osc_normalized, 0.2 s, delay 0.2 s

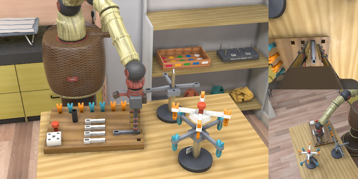R 724 325 70, 0 0 -100, 100 1 0, 27. Camera 1973 252 1059, -84 5 -54, 6 100 0

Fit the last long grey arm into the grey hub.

[0.000, 0.001, -0.062, 0.010, -0.006, -0.014, 0.89]
